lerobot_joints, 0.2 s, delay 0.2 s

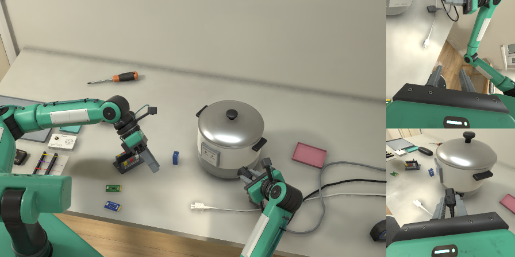R joints 42 9 -5 86 63 -90 122, 725 -121 147, 31 80 -52, 95 -25 18, 25. L joints 69 49 -60 113 110 -65 -157, 523 87 219, -4 -77 -64, -56 -51 65, 45. Torso joints 555. Base. Camera -189 -648 1511, 52 43 -74, 65 -76 1
{"right_j1.pos": 41.9, "right_j2.pos": 9.2, "right_j3.pos": -5.2, "right_j4.pos": 85.5, "right_j5.pos": 62.5, "right_j6.pos": -89.9, "right_j7.pos": 121.6, "right_grip.pos": 22, "left_j1.pos": 68.6, "left_j2.pos": 49.1, "left_j3.pos": -60.0, "left_j4.pos": 113.5, "left_j5.pos": 109.8, "left_j6.pos": -64.9, "left_j7.pos": -157.3, "left_grip.pos": 41, "t1.pos": 555.3, "forward.pos": 0.0, "left.pos": 0.0, "turn_left.pos": 0.0}

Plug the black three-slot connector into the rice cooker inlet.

{"right_j1.pos": 42.5, "right_j2.pos": 7.9, "right_j3.pos": -7.4, "right_j4.pos": 77.8, "right_j5.pos": 54.0, "right_j6.pos": -86.2, "right_j7.pos": 129.7, "right_grip.pos": 0, "left_j1.pos": 68.6, "left_j2.pos": 49.1, "left_j3.pos": -60.0, "left_j4.pos": 113.5, "left_j5.pos": 109.8, "left_j6.pos": -64.9, "left_j7.pos": -157.3, "left_grip.pos": 41, "t1.pos": 555.3, "forward.pos": 0.0, "left.pos": 0.0, "turn_left.pos": 0.0}
